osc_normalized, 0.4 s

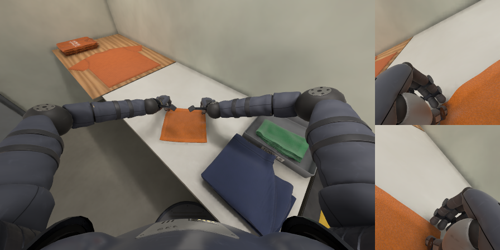R 670 -93 22, 28 7 -96, 96 0 28, 17, tips 15 31 124, 21 63 125, 4 63 125, -12 63 122, -28 66 109. L 688 115 21, 27 -12 -96, -94 17 -29, 3, tips 15 -39 123, 21 -57 125, 4 -57 125, -12 -55 122, -28 -57 109. Base. Head 0 52. Camera 125 0 565, 62 0 -78, 0 -100 0

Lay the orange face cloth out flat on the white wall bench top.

[0.036, -0.001, 0.025, 0.000, 0.142, -0.001, 0.25, -0.003, -0.050, -0.003, 0.000, 0.024, 0.000, 0.000, 0.024, 0.000, 0.000, 0.031, 0.000, 0.000, 0.034, 0.000, 0.035, -0.008, 0.022, 0.022, 0.142, 0.001, 0.43, 0.000, 0.060, 0.001, 0.001, -0.046, 0.001, 0.000, -0.050, 0.001, 0.000, -0.059, 0.000, 0.000, -0.055, 0.000, 0.000, 0.000, 0.000, 0.000, 0.000]
